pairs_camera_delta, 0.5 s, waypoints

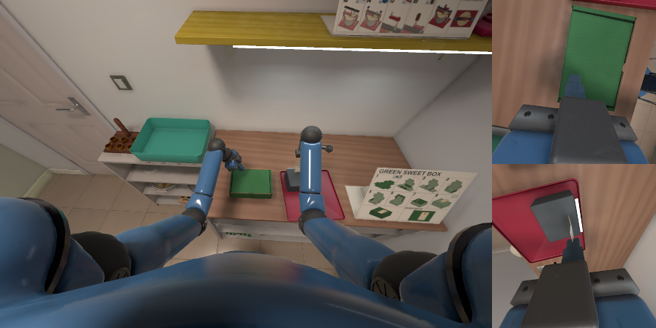R 288 -12 824, 18 43 89, -4 -90 44, 0. L -25 24 881, 46 45 77, -3 87 -49, 0. Base. Camera 1735, 0 -55 -83

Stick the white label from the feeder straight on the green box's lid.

R: position x=-31 y=+8 z=-8 rotation rx=+8.2 ry=+5.7 rz=+29.9 grip=+3 | L: position x=+0 y=+0 z=+0 grip=+1 | base forward=+0 left=+0 turn_left=+0.0
